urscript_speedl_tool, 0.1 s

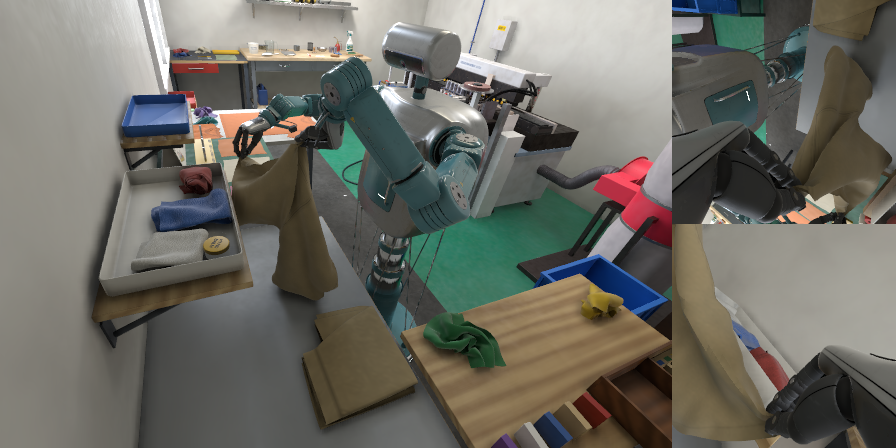R -277 469 993, -35 87 -36, -54 -50 -68, 0, tips 14 37 125, 21 49 125, 5 52 126. L -53 291 710, -75 43 51, -65 -64 -42, 0, tips 16 -35 125, 21 -50 125, 5 -47 126. Base. Camera 860, 4 59 80, 100 -7 0

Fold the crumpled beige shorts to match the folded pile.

speedl(in_tool([0.000, 0.000, 0.000, 0.00, 0.00, 0.00]), a=5) # right
rq_move(255) # right
set_thumb([0.000, 0.000, 0.000]) # right
set_index([0.000, 0.000, 0.000]) # right
set_middle([0.000, 0.000, 0.000]) # right
speedl(in_tool([0.000, 0.000, 0.000, 0.00, 0.00, 0.00]), a=5) # left
rq_move(255) # left
set_thumb([0.000, 0.000, 0.000]) # left
set_index([0.000, 0.000, 0.000]) # left
set_middle([0.000, 0.000, 0.000]) # left
set_base([-0.014, 0.000, 0.00])
